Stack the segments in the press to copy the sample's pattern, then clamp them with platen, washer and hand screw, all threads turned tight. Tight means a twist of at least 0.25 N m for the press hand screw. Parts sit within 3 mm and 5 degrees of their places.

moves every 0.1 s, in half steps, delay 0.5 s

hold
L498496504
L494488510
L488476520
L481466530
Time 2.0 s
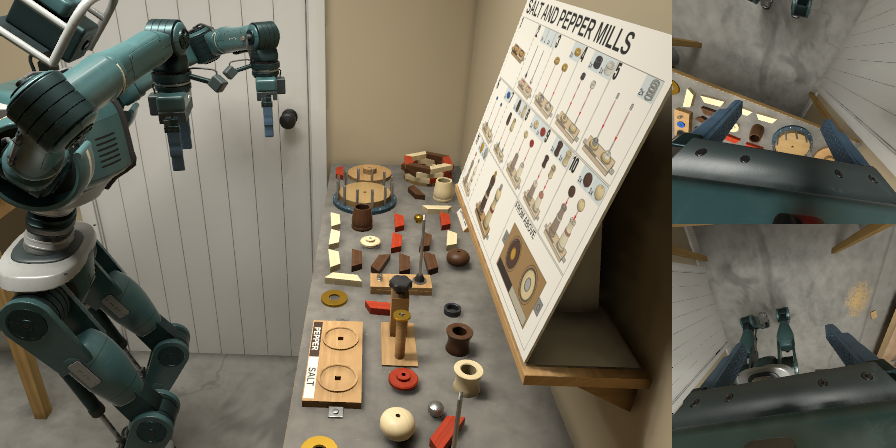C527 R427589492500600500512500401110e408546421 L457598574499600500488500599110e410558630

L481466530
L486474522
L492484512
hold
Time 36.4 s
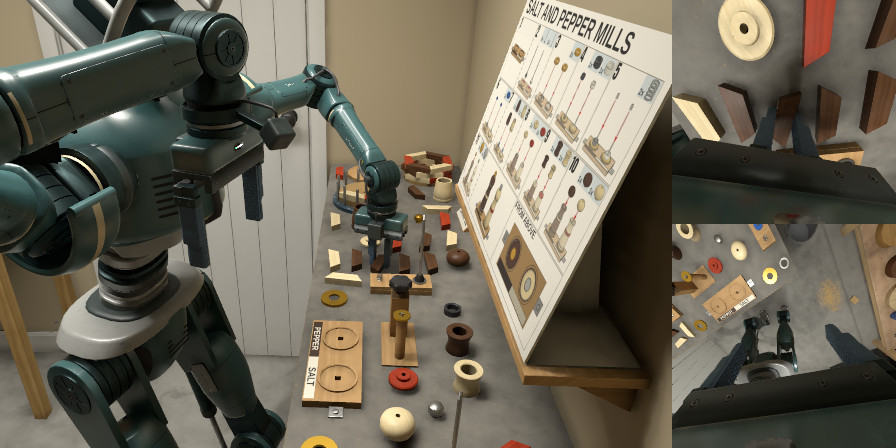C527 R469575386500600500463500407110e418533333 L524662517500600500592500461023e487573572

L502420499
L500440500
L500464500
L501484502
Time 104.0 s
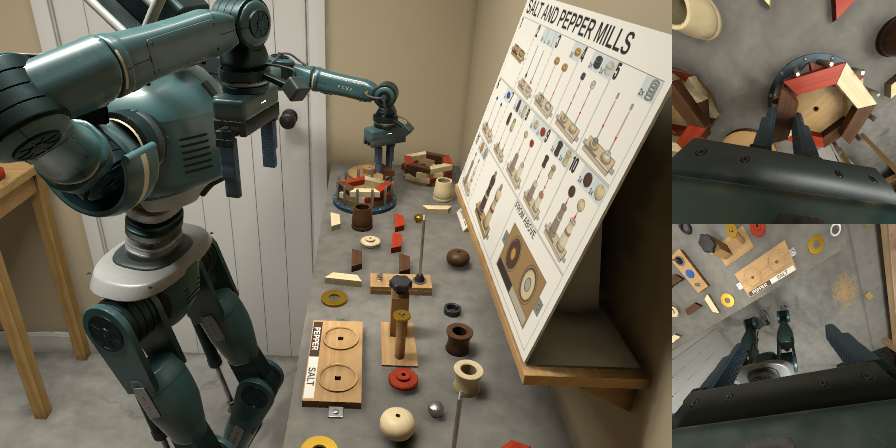C527 R469575432500600500469500405110e422533375 L533642613500600500411500454023e459575625

L503512497
L504508498
L504506498
hold
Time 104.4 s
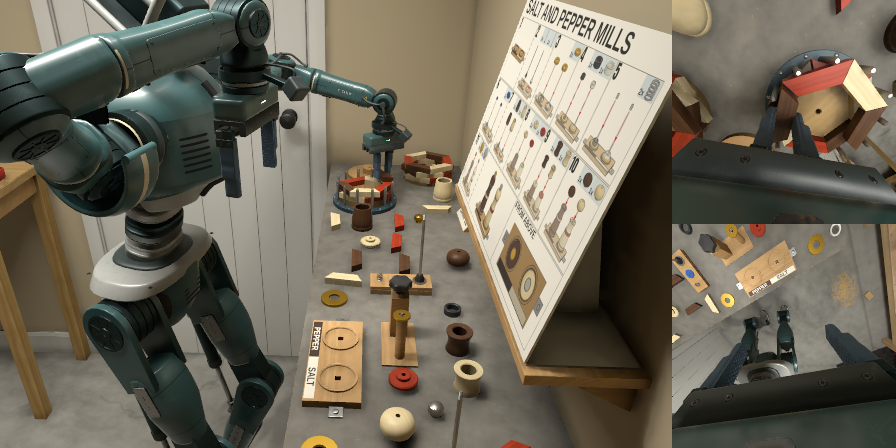C527 R469575432500600500469500405110e422533375 L532648614500600499411500455023e460575625

hold
hold
hold
L500500500500500500513
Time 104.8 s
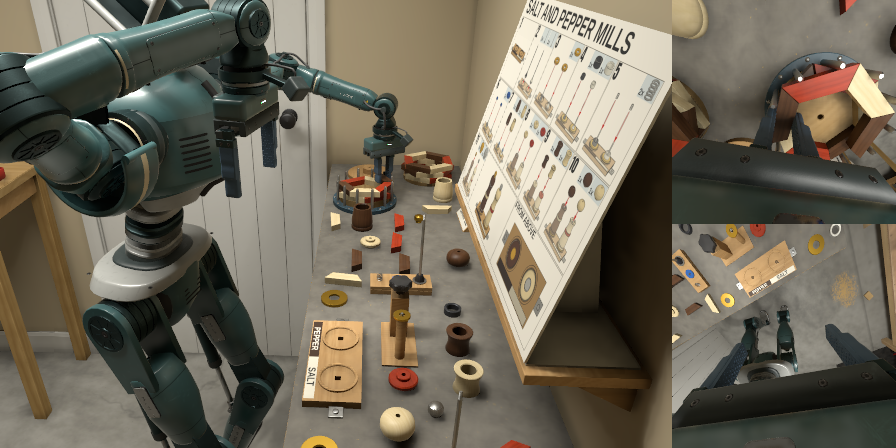C527 R469575432500600500469500405110e422533375 L533650613500600500411500454023e461575625

hold
hold
hold
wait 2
L500488500
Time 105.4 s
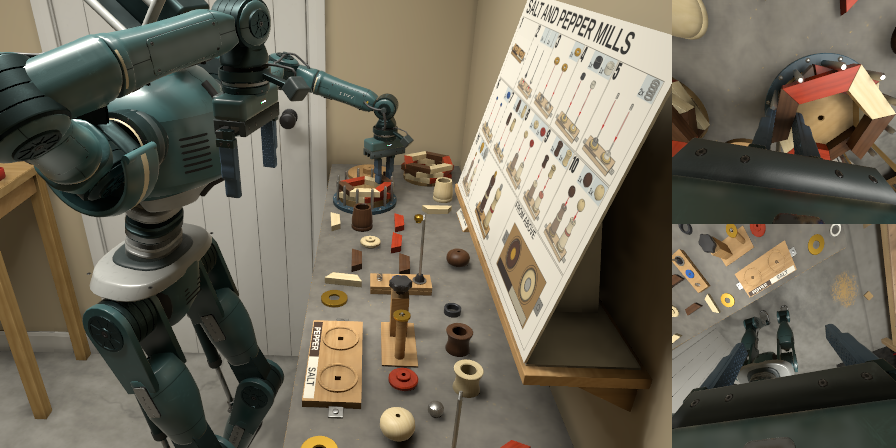C527 R469575432500600500469500405110e422533375 L533650613500600499411500455029e462574625

L503476497500498500500
L511462491498490501500
L523456483497478499500
L543466468497462497500
L559484454496448495500
L577496442495432493500
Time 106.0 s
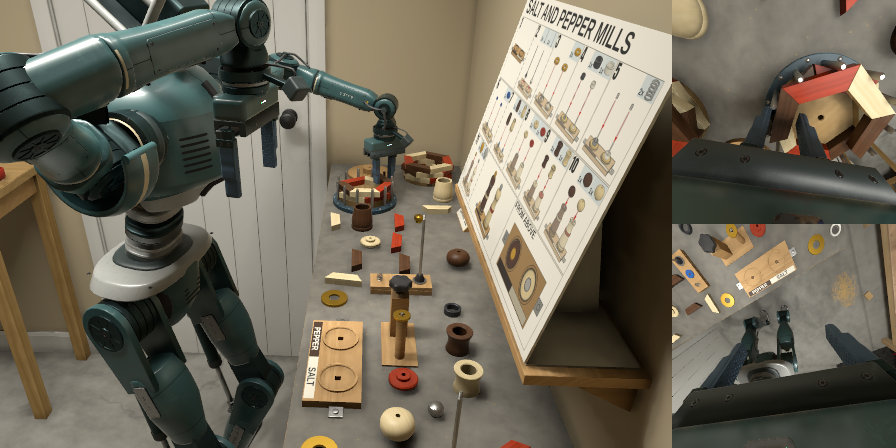C527 R469575432500600500469500405110e422533375 L533649613500600499411500455036e461575625

L588500432494420492500
L590500432493418490500
L581502440495426489500e566480457
L567508453498442490500e557482461
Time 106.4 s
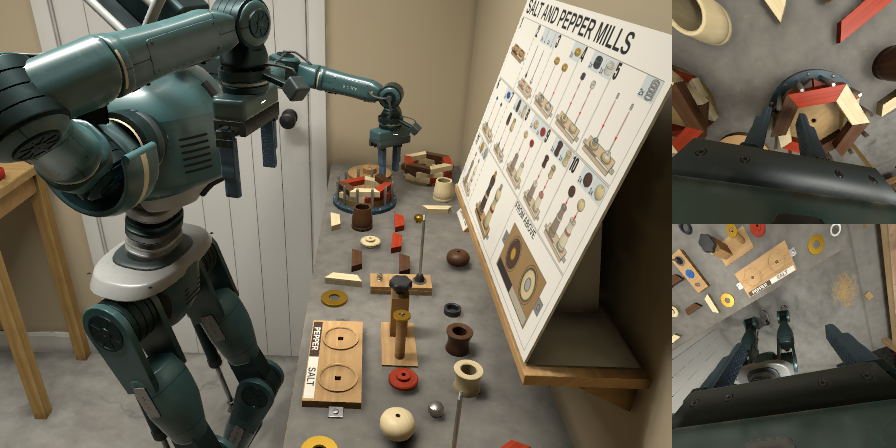C527 R469575432500600500469500405110e422533375 L540641608502600497422500437036e468573623

L553516466499456494500e546496466
L530524480500474496500e531502475
L514522492501488497500e515506489
L504512500e505502496
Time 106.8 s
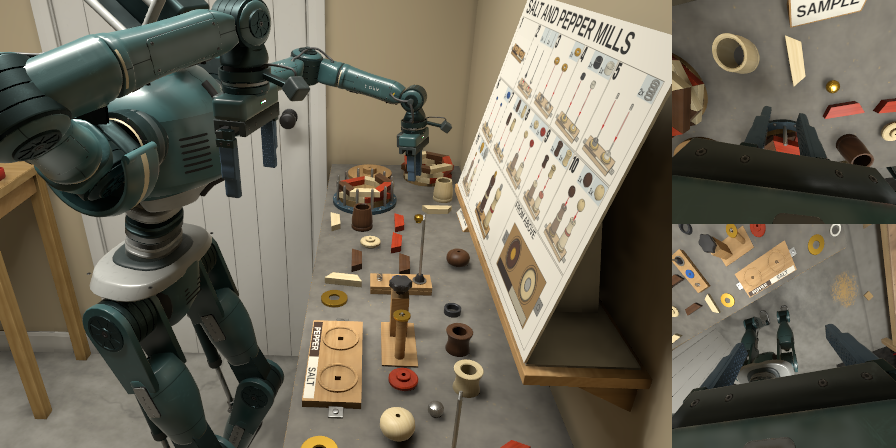C527 R469575432500600500469500405110e422533375 L556641596508600496462499408036e480570617

L501506502
hold
hold
hold
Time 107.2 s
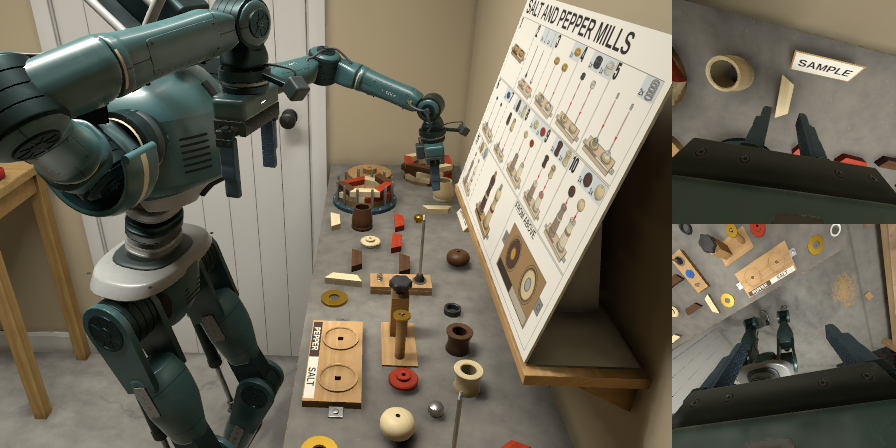C527 R469576432500600500469500405110e422533376 L567645587513599499495500400036e491568609

L500508500
L502518499
L504534498
L506546499
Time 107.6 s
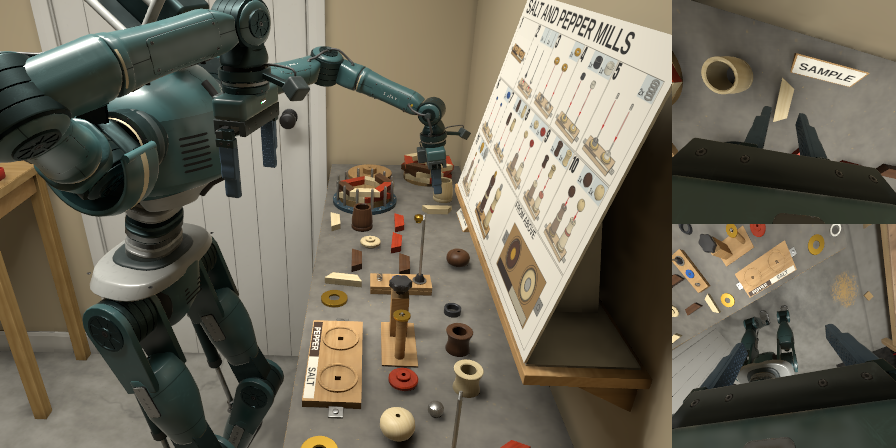C527 R469575432500600500469500405110e422533375 L568646587514599500496500400036e491568609

L507554501
L507550501499500498500
L506538499
L504524498
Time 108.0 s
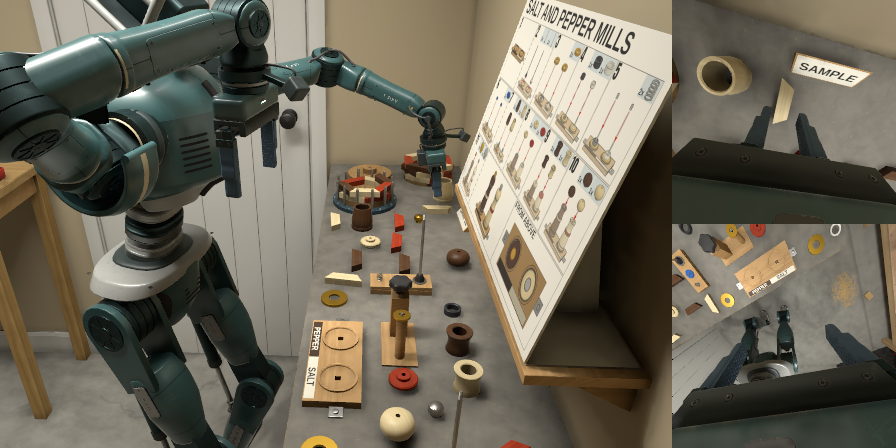C527 R469575432500600500469500405110e422533375 L568650587514599500496500400036e493569608

L502510499
hold
hold
L500500500500500500464
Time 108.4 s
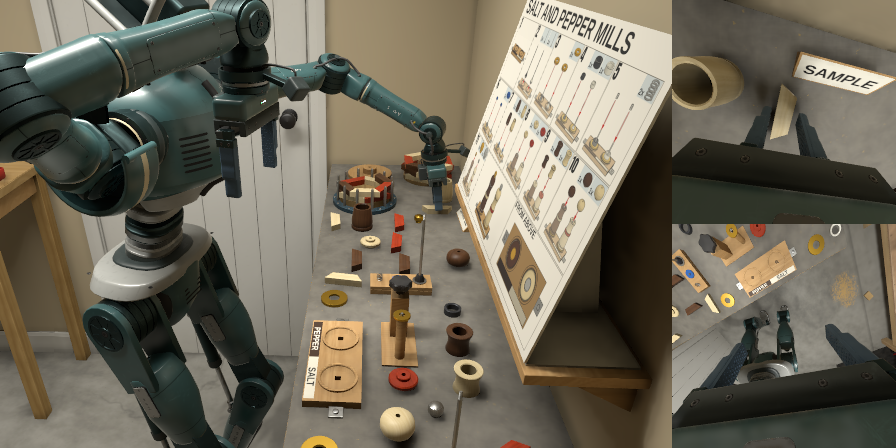C527 R469575432500600500469500405110e422533375 L569659587514599499496500400036e495572606

hold
hold
hold
hold
hold
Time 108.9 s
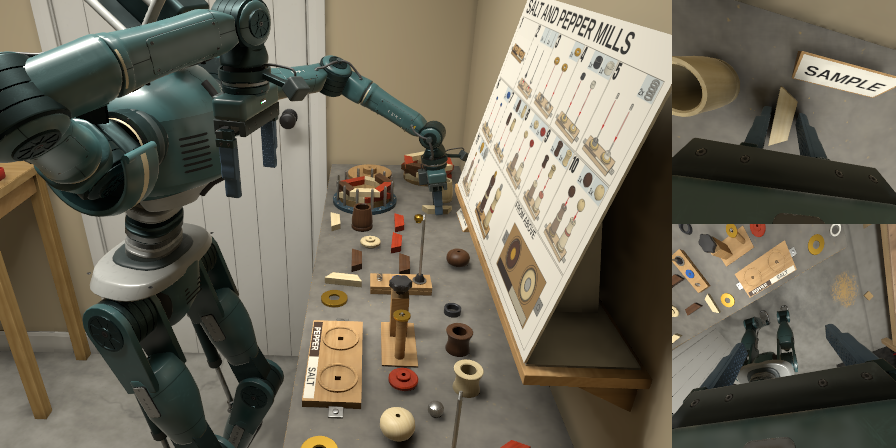C527 R469575432500600500469500405110e422533375 L570662587514599499496500400036e496574605

L500488500
L500470500
L501444502
L497424503
L483422510
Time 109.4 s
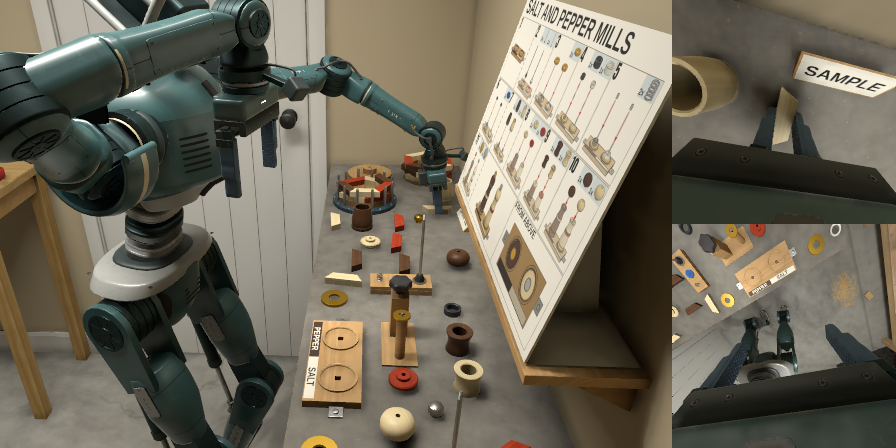C527 R469575432500600500469500405110e422533375 L570662587514599499496500400023e496574605

L464434522
L438460543
L415482560
L400496571
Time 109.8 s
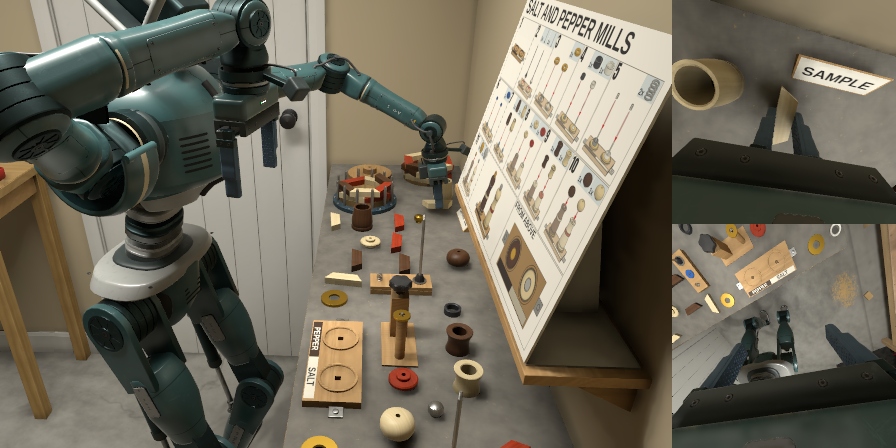C527 R469575432500600500469500405110e422533375 L570655587515599499496500400023e495571606

L391500575
L389502575e376540537
L391502575499502503500e378546526
L406502564
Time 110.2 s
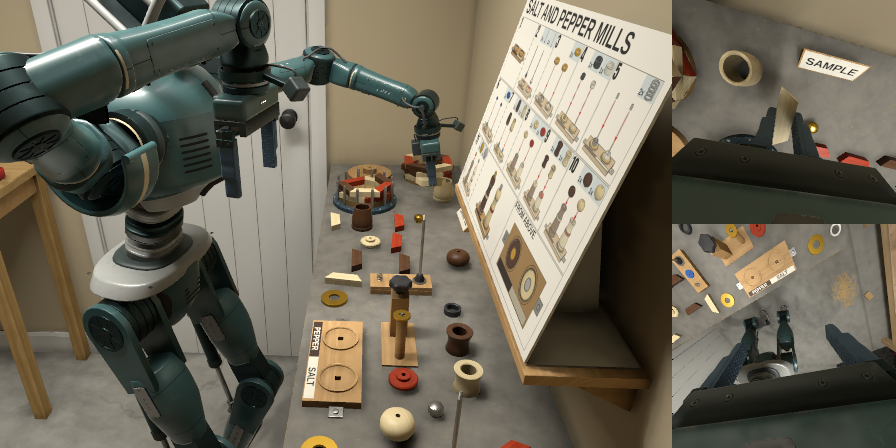C527 R469575432500600500469500405110e422533375 L562641592515599499496500400023e484569615

L421502555
L445504540
L468506523
L485504511
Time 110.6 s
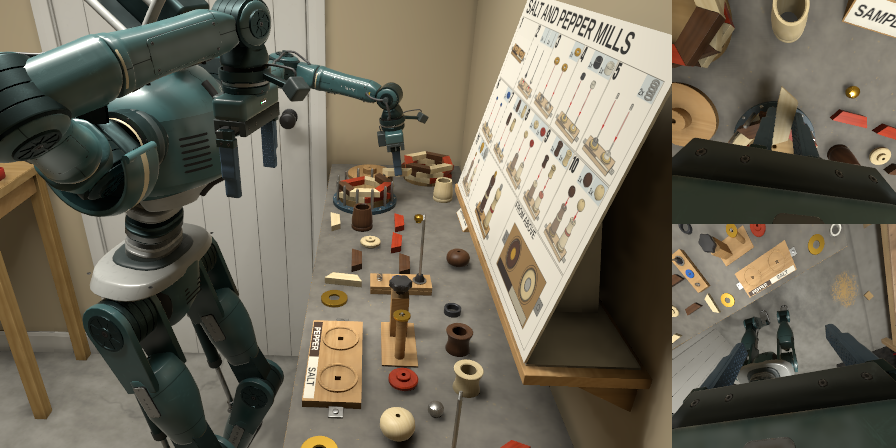C527 R469576432500600500469500405110e422533375 L540641608515599500496500400023e459575626

hold
hold
hold
hold
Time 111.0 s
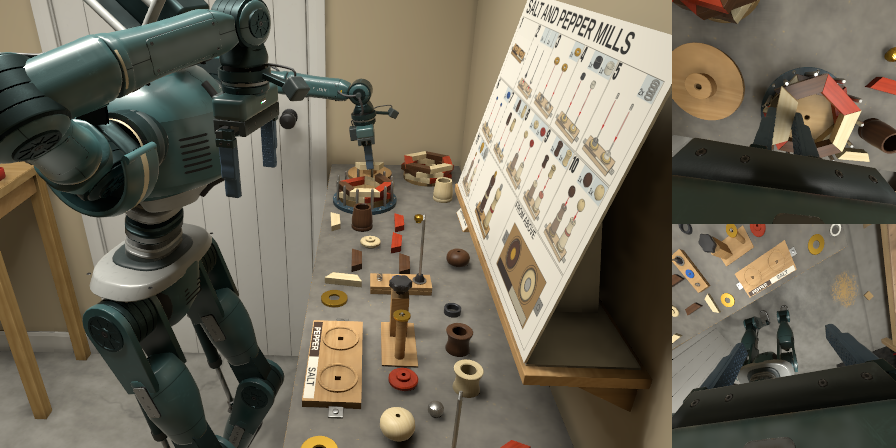C527 R469575432500600500469500405110e422533375 L523641620514599499495499400023e440581627

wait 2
L497506499
L496516500
L494526501e497506499
L498532501e497508499
L503528501
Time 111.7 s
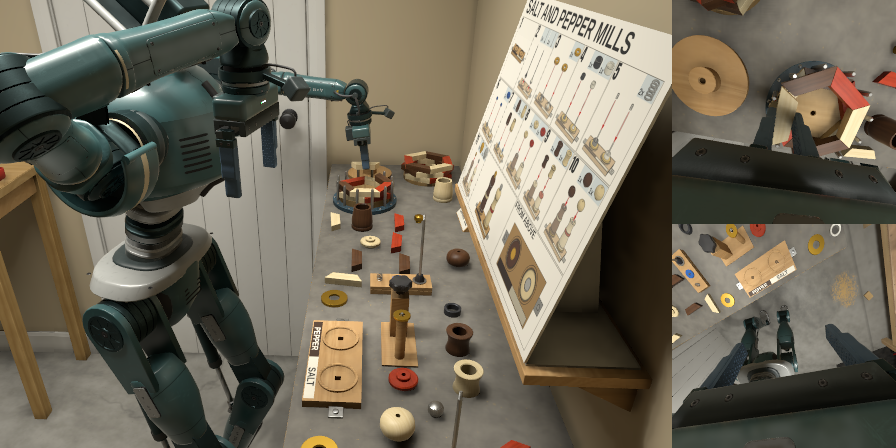C527 R469575432500600500469500405110e422533375 L521642621514599499495499400023e438581627

L505518502
L504512500
L503510501
hold
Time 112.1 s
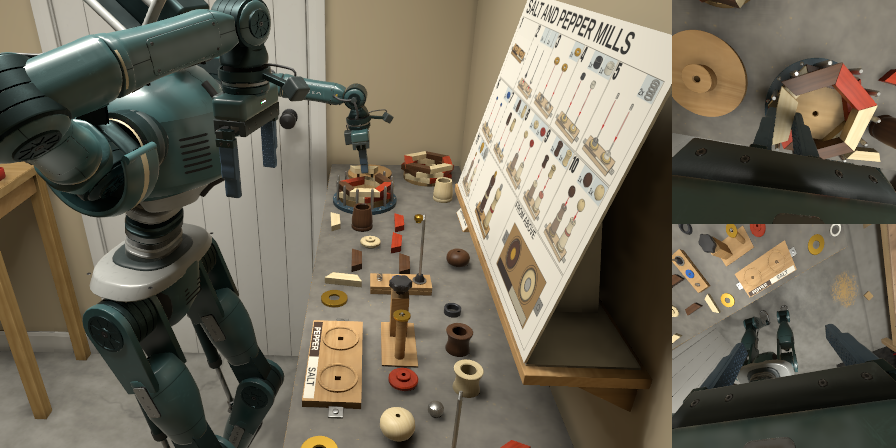C527 R469575432500600500469500405110e422533375 L520647621514599499495499400023e438582627

hold
hold
hold
hold
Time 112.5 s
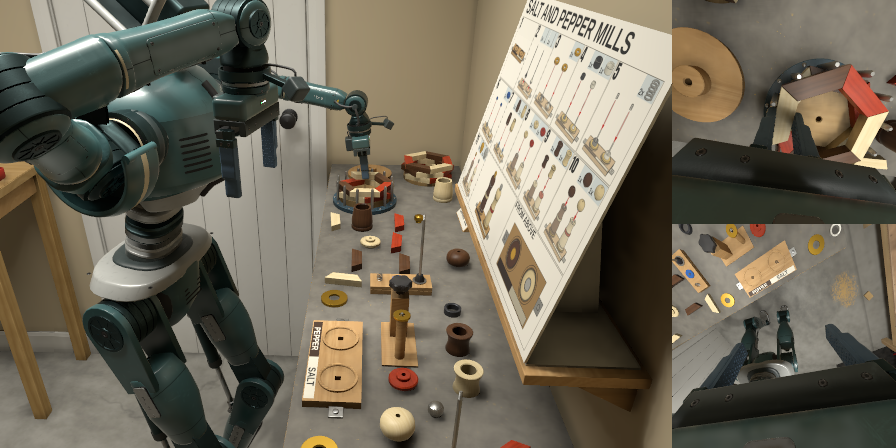C527 R469575432500600500469500405110e422533375 L521650621514599499495499400023e439582627

L500502500500500500513
hold
hold
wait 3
L502488499
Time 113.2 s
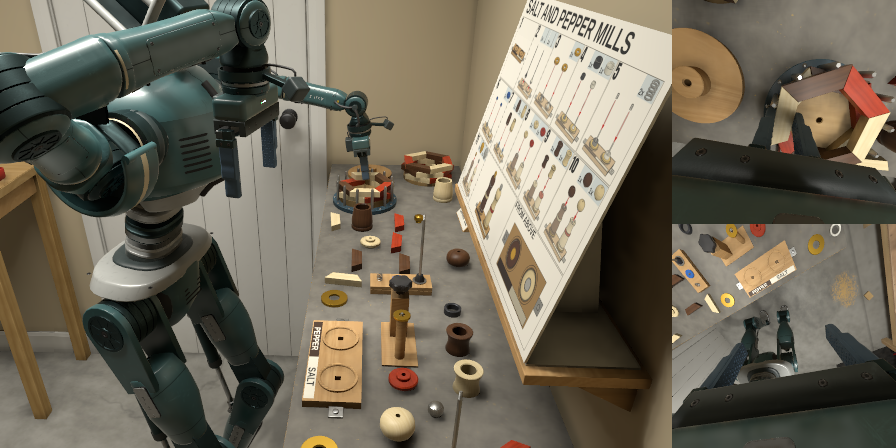C527 R469575432500600500469500405110e422533375 L521650622514599499495499400033e439581627

L503474497500504500500
L506460484501512502500
L510458469501524502500
L519470448502542504500e529496500
L525486428502560505500e552492499
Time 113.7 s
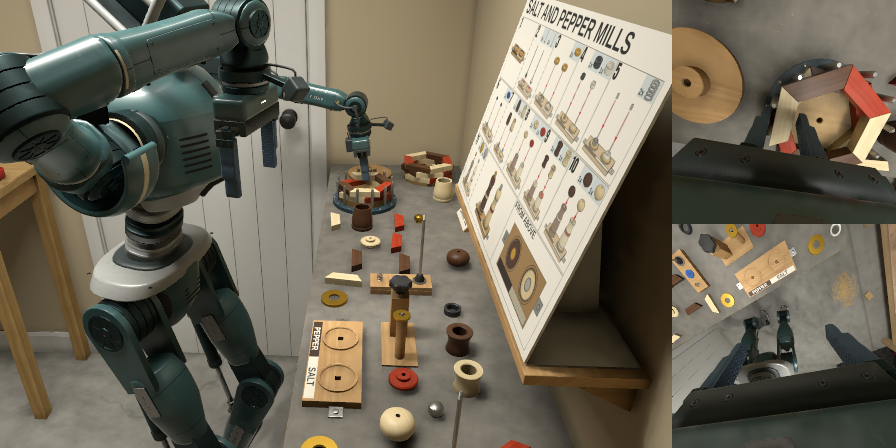C527 R469575432500600500469500405110e422533375 L521650622514599499495499400036e439581627

L535496406503580507500e571482497
L540500393504592509500
L545500384505600507500
L542500383507600506500
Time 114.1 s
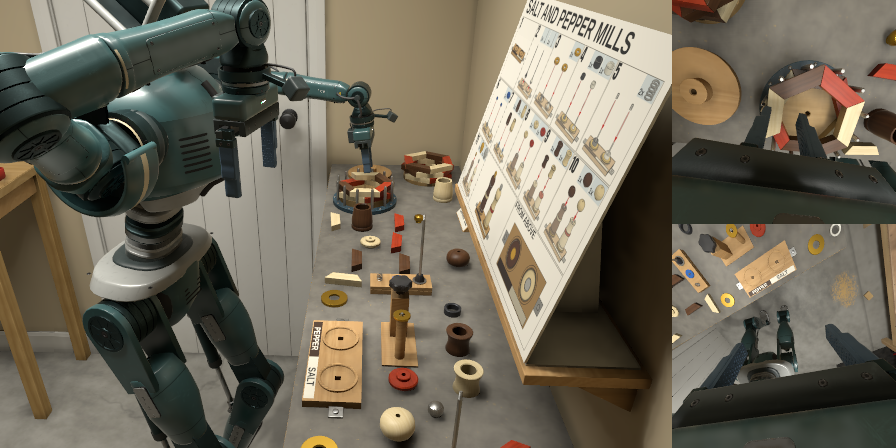C527 R469575432500600500469500405110e422533375 L523642617513599497482500402036e440580627

L540500393508592503500
L537500407507582501500
L529510426504564500500
L521520445503548501500e552486468
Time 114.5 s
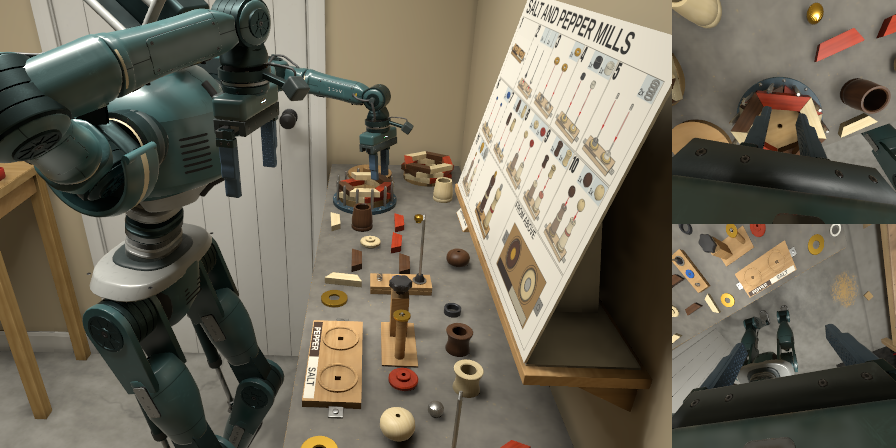C527 R469575432500600500469500405110e422533375 L532641593504600495422500437036e461575625

L512526468502530499500e534492478
L507522486499512498500e517496488
L500516496
L500504500500500500500
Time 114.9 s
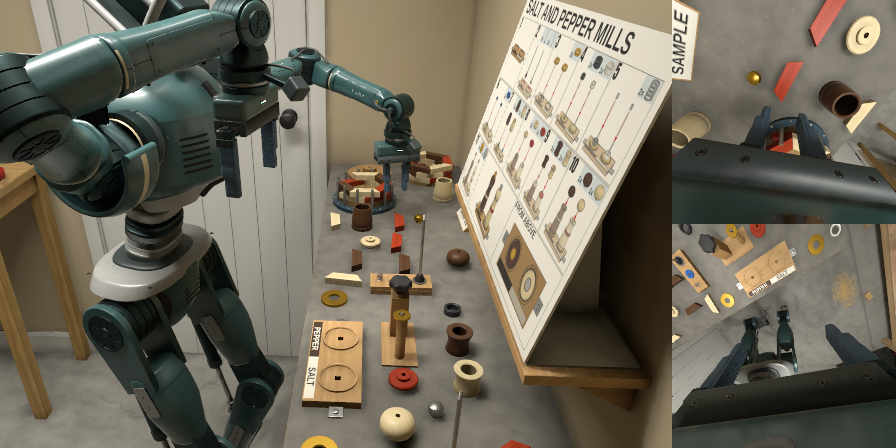C527 R469575432500600500469500405110e422533375 L539641574500600499401500488036e477570619

hold
hold
hold
L500508500
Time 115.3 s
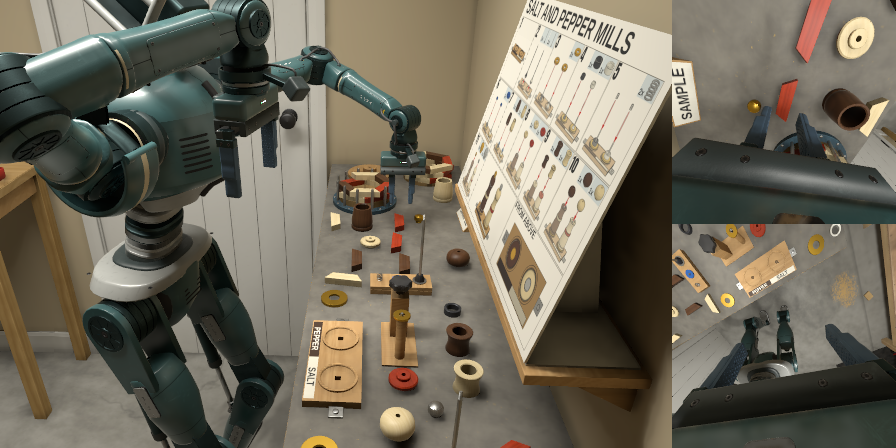C527 R469575432500600500469500405110e422533375 L541647568500600500400500506036e485569614

L498518501
L498534501
L497546503
L497552503
L498550501
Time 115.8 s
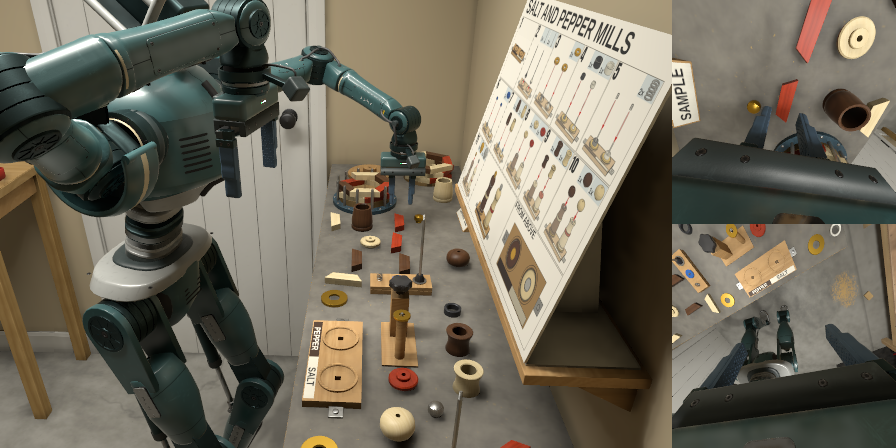C527 R469575432500600500469500405110e422533375 L541647568500600500400500506036e485569614

L500538500
L500524500
L500512500
hold
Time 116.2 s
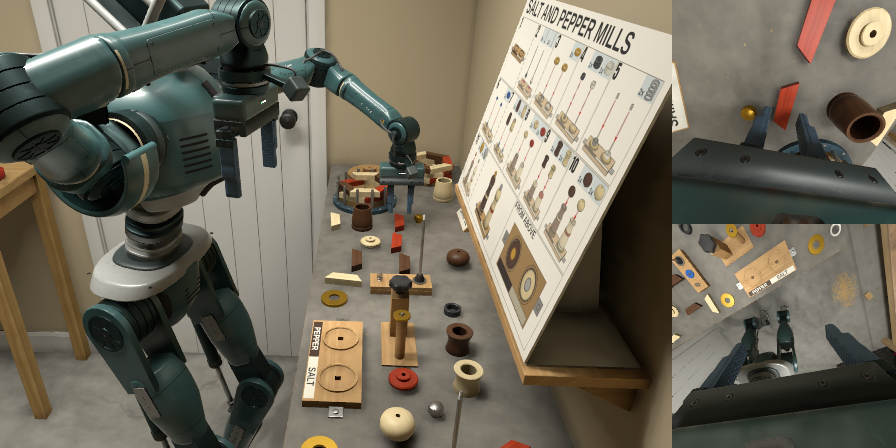C527 R469575432500600500469500405110e422533375 L540655569500600500400500506036e487570613

hold
hold
L500500500498500501464
hold
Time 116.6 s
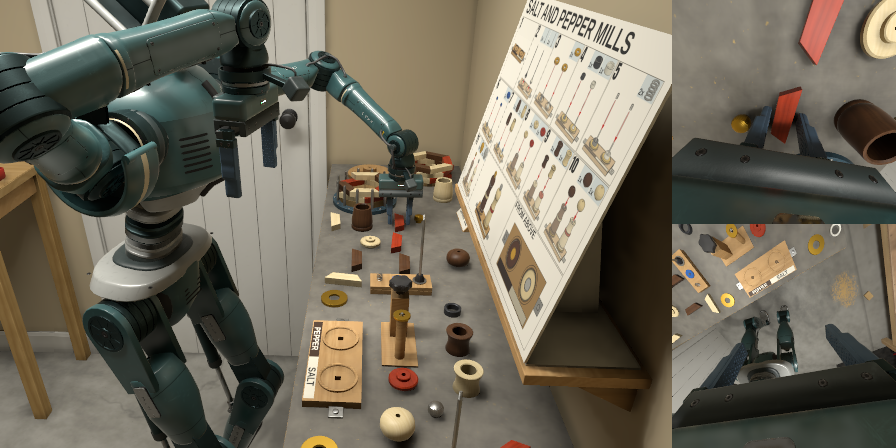C527 R469575432500600500469500405110e422533375 L540662569500600500400500506036e489572611

L500500500500500500500
hold
hold
hold
hold
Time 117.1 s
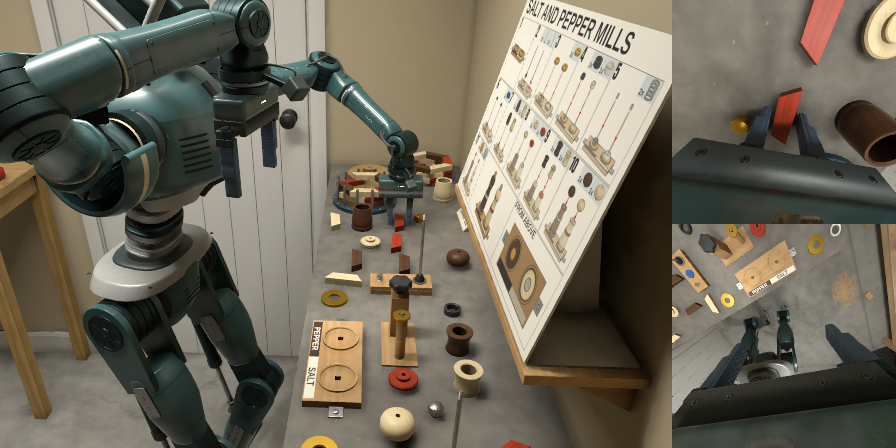C527 R469575432500600500469500405110e422533375 L541662569500600499400500506036e489572611

hold
hold
hold
L500486500
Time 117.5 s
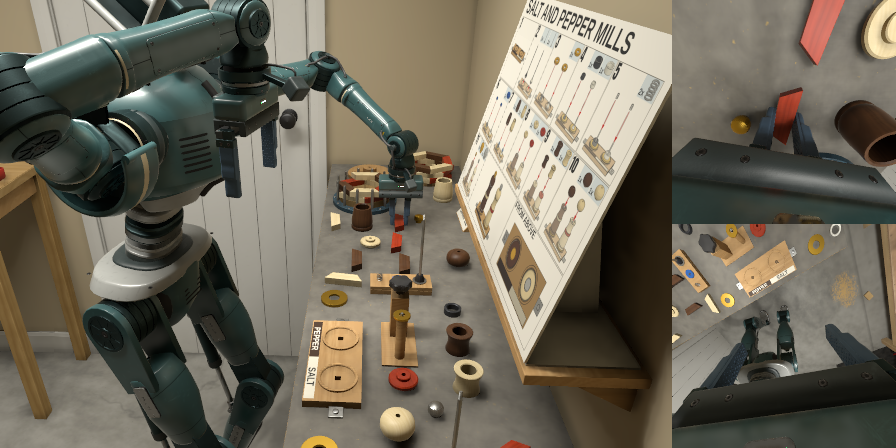C527 R469575432500600500469500405110e422533375 L540662569500600500400500506023e489572611

L500470500
L500444500
L499424503
L489422516500504500500
L478432529500510500500
L459458555500518500500
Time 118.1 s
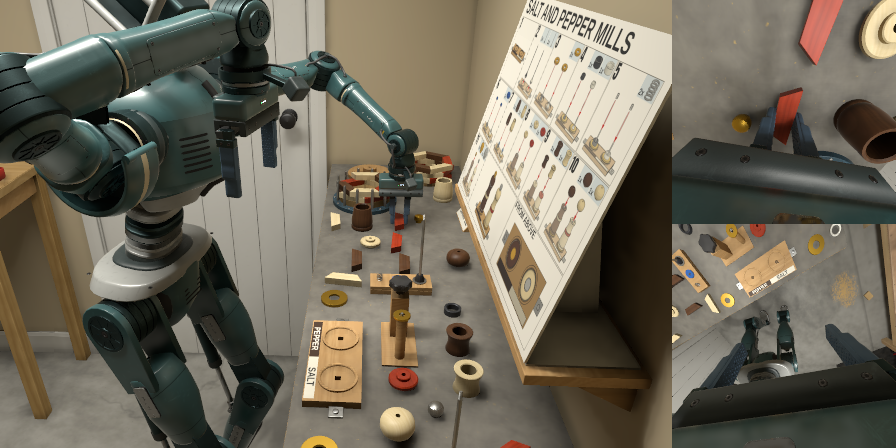C527 R469575432500600500469500405110e422533375 L540660569500600500400500506023e489572611

L443480580501526502500
L429496597501530502500
L424500604501532502500e378538535
L421502609502534499500e374542523
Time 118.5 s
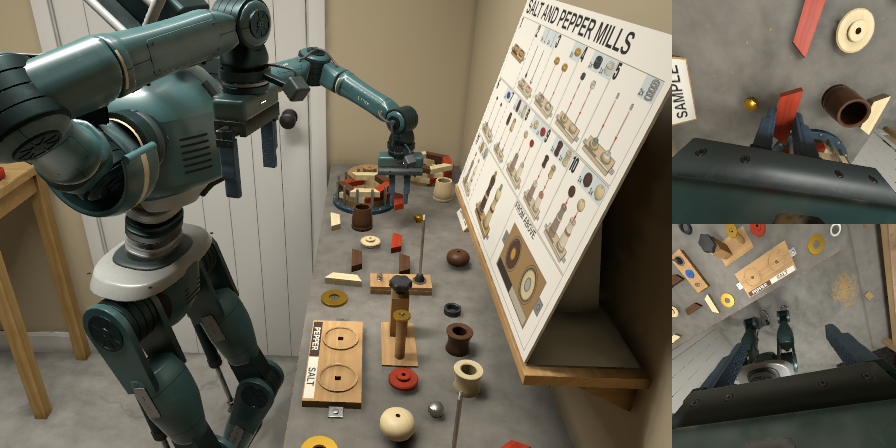C527 R469575432500600500469500405110e422533375 L538644572501600499400501510023e480570617

L424502606502534499500e382536511
L432502594501530502500e400524503
L444502575501524502500e429516497
L462504552503516501500
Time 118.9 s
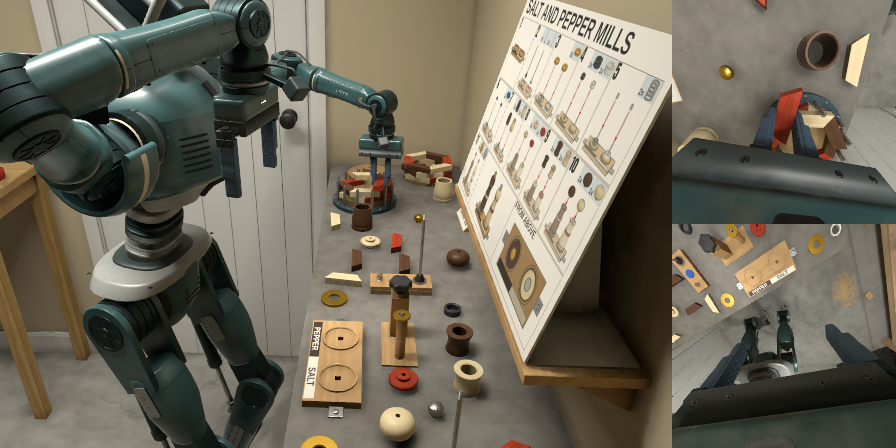C527 R469575432500600500469500405110e422533375 L526641588500600499404500527023e464573624

L479506531503510501500
L491504515
hold
hold
